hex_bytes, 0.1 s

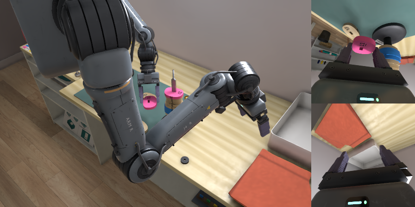R 269 660 648, 32 94 13, -37 0 93, 94. L -86 823 975, 0 82 -57, 100 -1 -1, 62. Base. Camera 948, -5 65 75, 100 7 0

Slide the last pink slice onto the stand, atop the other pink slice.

8008008008008008000007A38207A387D80A8BF721800800800
